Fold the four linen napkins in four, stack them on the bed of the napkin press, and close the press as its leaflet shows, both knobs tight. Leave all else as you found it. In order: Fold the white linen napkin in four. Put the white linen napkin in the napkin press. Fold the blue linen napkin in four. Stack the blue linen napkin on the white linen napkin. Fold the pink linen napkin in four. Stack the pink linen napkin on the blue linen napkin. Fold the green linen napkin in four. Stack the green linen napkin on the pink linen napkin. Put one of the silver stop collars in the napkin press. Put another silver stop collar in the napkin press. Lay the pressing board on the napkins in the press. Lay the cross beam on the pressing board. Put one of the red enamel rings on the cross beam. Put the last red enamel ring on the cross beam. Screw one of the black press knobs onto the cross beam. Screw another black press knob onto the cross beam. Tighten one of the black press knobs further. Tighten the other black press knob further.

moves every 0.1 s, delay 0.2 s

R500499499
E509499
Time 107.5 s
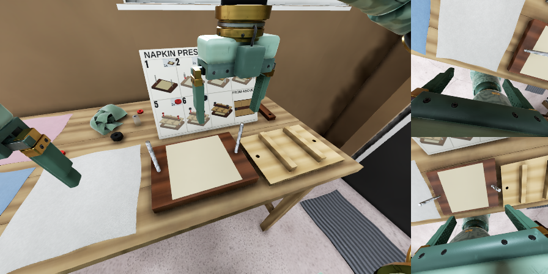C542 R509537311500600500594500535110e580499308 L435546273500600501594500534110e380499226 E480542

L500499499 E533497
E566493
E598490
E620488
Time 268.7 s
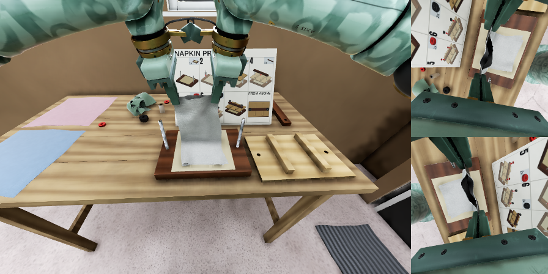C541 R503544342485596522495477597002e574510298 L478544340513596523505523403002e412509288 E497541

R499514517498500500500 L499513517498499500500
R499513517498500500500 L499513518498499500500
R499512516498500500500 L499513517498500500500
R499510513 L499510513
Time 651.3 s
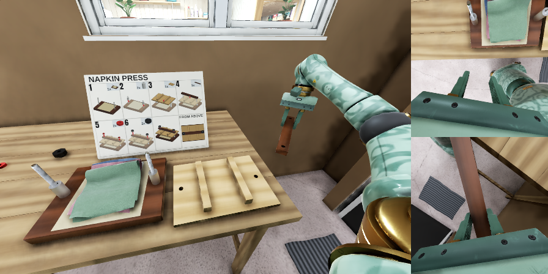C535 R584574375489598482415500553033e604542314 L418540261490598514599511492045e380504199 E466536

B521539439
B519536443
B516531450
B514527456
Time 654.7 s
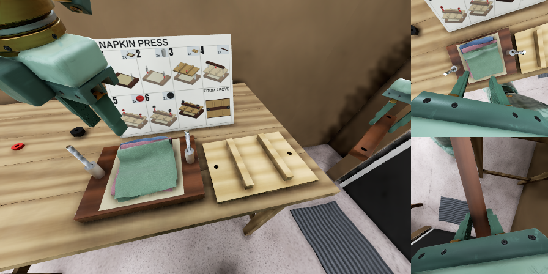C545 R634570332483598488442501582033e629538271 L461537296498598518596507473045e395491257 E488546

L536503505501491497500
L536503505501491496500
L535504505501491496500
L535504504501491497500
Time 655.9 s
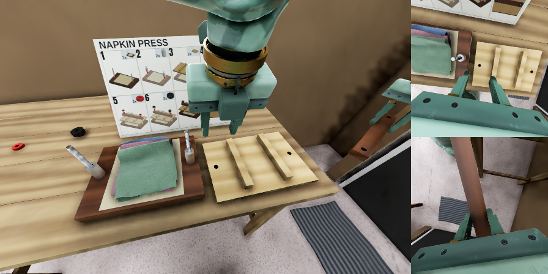C545 R634570332483598488442501582033e629538271 L509549303497598520599501515045e440488273 E488546

L519524504500496500500
L515530504500498499500
L512533504
L508528503
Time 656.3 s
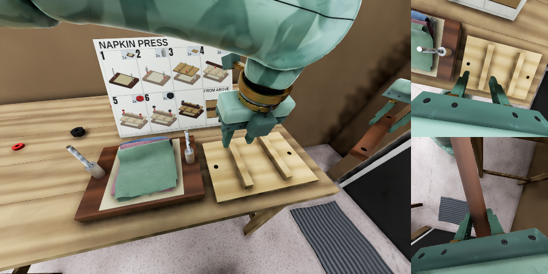C545 R634570332483598488442500582033e629538271 L518561305495598520598501521045e451494277 E488546

L505520501
L502511500
hold
hold
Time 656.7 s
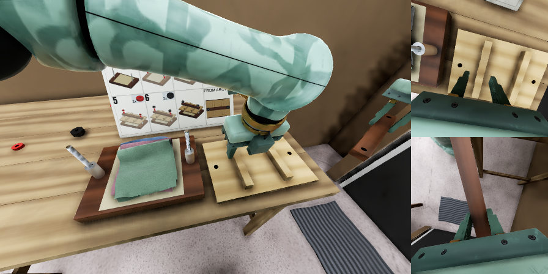C545 R634570332483598488442501582033e629538271 L521570306495598520598500521045e454499279 E488546

hold
L500503500500500500497
L500507501500500500495
L501512502
L501515502500500500497
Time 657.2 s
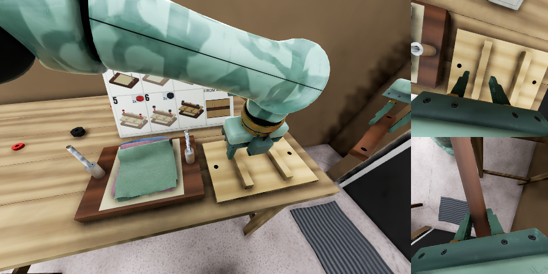C545 R634570332483598488442500582033e629538271 L521571306496598520598500521042e454500280 E488546

L501516502
L501516502
L500513502
L500508501
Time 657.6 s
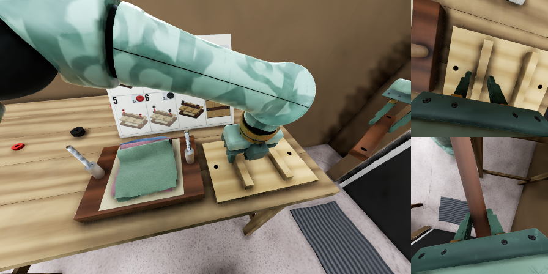C545 R634570332483598488442501582033e629538271 L521577307496598520598500521037e455503281 E488546

L500504500
hold
hold
hold
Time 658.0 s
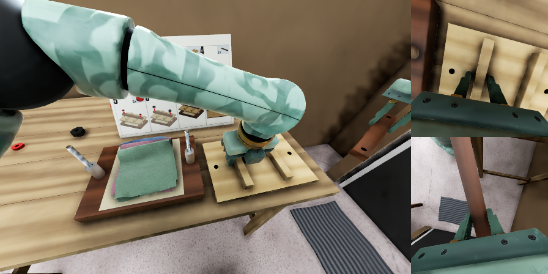C545 R634570332483598488442500582033e629538271 L521582308496598520598500521037e456506282 E488546

L500499500500499500463
hold
L500499499
hold
hold
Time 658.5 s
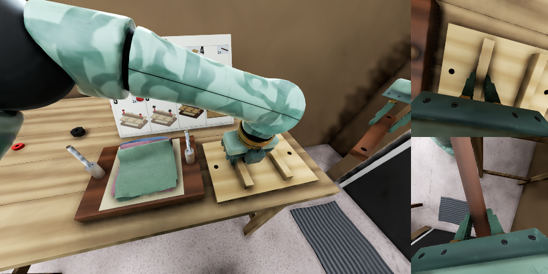C545 R634570332483598488442501582033e629538271 L521582308496598520598500522020e456506282 E488546

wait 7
L500499499500500500500
L500498499
L500495499
L500492500
L501489500
L501487500
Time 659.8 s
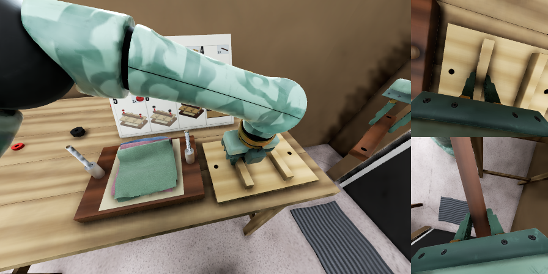C545 R634570332483598487442501582033e629538271 L521581308495598520598501522020e456506282 E488546

L500484499
L500482499
L500480500501500499500
L500477500
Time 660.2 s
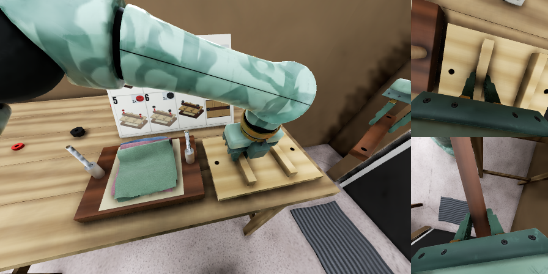C545 R634570332483598488442501582033e629538271 L521575308495598520598501522020e456502280 E488546

L500473500
L500470500
L500467501
L499464501
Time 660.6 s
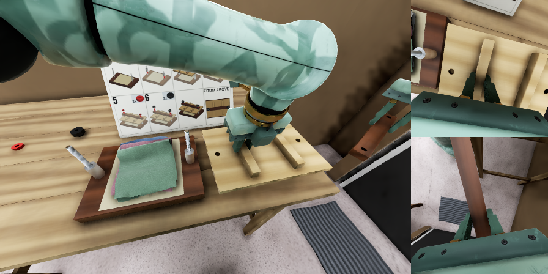C545 R634570332483598487442501582033e629538271 L521564308495598520598501521020e455497278 E488546

L499461501e496493496
L499460501e497495497
L499467501
L500474500e499496497
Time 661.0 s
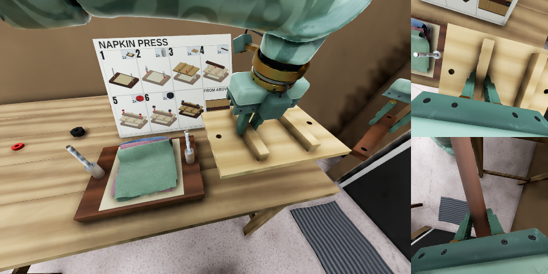C545 R634570332483598487442501582033e629538271 L521548309495598520598501522020e454493275 E488546

L500486500
L500495500
hold
hold
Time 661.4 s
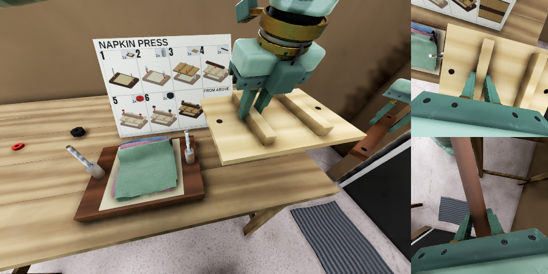C545 R634570332483598488442501582033e629538271 L521541310495598520598501522020e455492275 E488546

L493497498
L484498497501501498500
L475498496
L469498495
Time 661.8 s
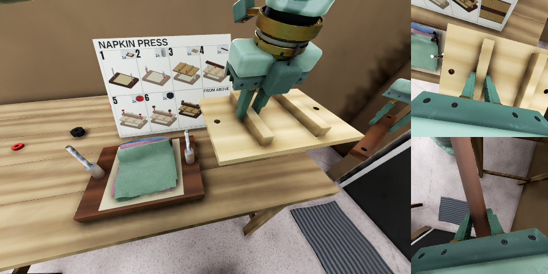C545 R634570332483598488442500582033e629538271 L517541309496598521598500521020e450492275 E488546

L467498494
L466499494
L465498495
L466498495
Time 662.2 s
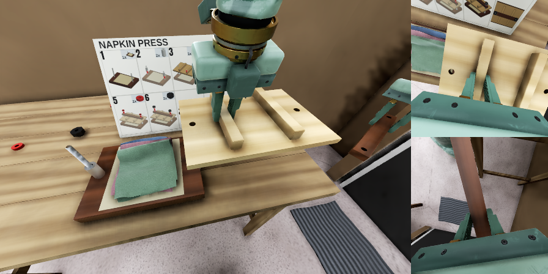C545 R634570332483598487442500582033e629538271 L503541307496598521598499521020e435490274 E488546

L467499494
L467499494500500499500
L466498494
L466498494
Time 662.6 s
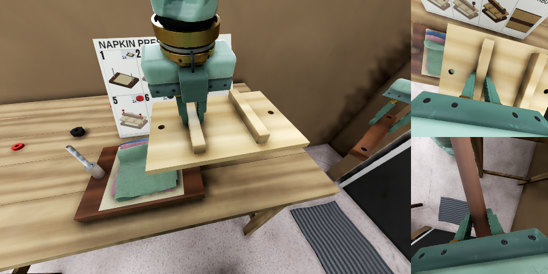C545 R634570332483598487442500582033e629538271 L490542305496598521598499520020e424490272 E488546

L467498494
L467499495500501499500e468508489
L467499495e470510489
L466499494e470509486
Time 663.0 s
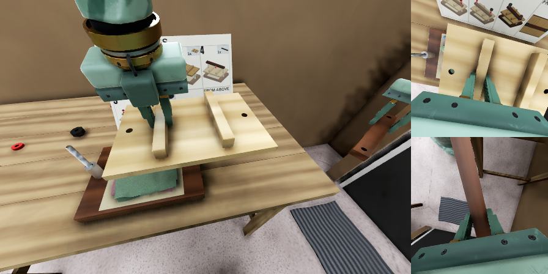C545 R634570332483598488442500582033e629538271 L473542303497598521598499520020e406492267 E488546

L467499494e473508485
L466500494e474509484
L466502494e474511483
L468503495e475512483
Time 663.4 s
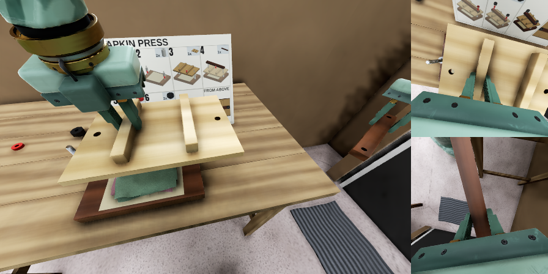C545 R634570332483598488442500582033e629538271 L458542301497598521598499519020e394496260 E488546

L474502495e480510485
L482501496e487508490
L491499498
hold
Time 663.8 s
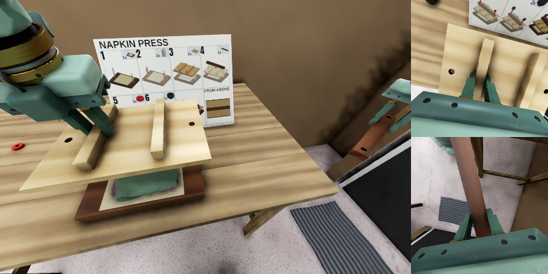C545 R634570332483598488442501582033e629538271 L447544299497598521598499519020e386500255 E488546

hold
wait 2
L500499499
L499499499
hold
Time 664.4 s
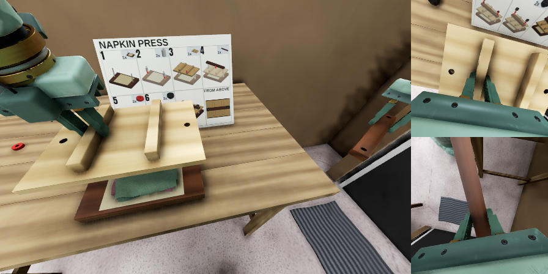C545 R634570332483598488442501582033e629538271 L446544299497598521598499520020e384501253 E488546

L498499499
hold
L499499499
L500500499
